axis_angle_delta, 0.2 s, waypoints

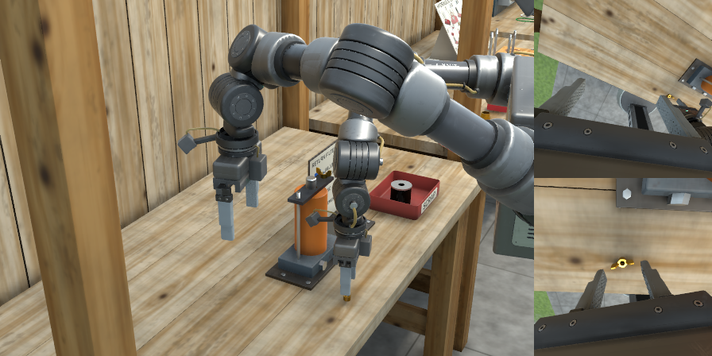R 413 59 47, 0 0 -100, 4 -100 0, 54. L 549 333 331, 0 0 -100, 0 -100 0, 110. Base. Camera 165 1317 905, 29 -85 -43, -95 -31 -2

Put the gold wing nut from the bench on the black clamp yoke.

right position: 0.0 0.1 -0.4; rotation: -0.19 -0.26 -0.95 0.1
left position: 0.0 0.0 0.0
base: 0.0 0.0 0.0
